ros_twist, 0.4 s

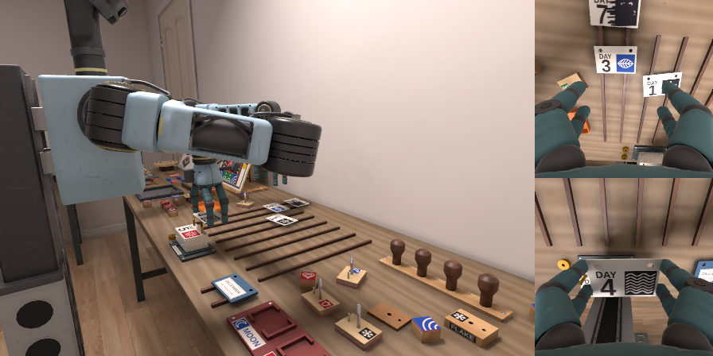R 267 -66 98, 1 0 -100, 0 -100 0, 85, tips 19 -51 131, 19 51 131, -19 51 131, -19 -51 131. L 544 88 125, 0 1 -100, 5 -100 -1, 94, tips 19 55 131, 19 -55 131, -19 -55 131, -19 55 131. Base. Camera 7 -795 357, 50 84 -22, 85 -52 -4

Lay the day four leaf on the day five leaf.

right_twist: {linear: {x: -0.088, y: 0.064, z: -0.009}, angular: {x: 0.01, y: 0.00, z: -0.02}}
right_gripper: {position: 0.070}
right_thumb: {thumb_x: 0.000, thumb_y: 0.000, thumb_z: 0.000}
right_index: {index_x: 0.000, index_y: 0.000, index_z: 0.000}
right_middle: {middle_x: 0.000, middle_y: 0.000, middle_z: 0.000}
right_ring: {ring_x: 0.000, ring_y: 0.000, ring_z: 0.000}
left_twist: {linear: {x: 0.000, y: 0.002, z: 0.000}, angular: {x: 0.00, y: 0.00, z: 0.00}}
left_gripper: {position: 0.095}
left_thumb: {thumb_x: 0.000, thumb_y: 0.000, thumb_z: 0.000}
left_index: {index_x: 0.000, index_y: 0.000, index_z: 0.000}
left_middle: {middle_x: 0.000, middle_y: 0.000, middle_z: 0.000}
left_ring: {ring_x: 0.000, ring_y: 0.000, ring_z: 0.000}
cmd_vel: {linear: {x: 0.000, y: 0.000}, angular: {z: 0.000}}
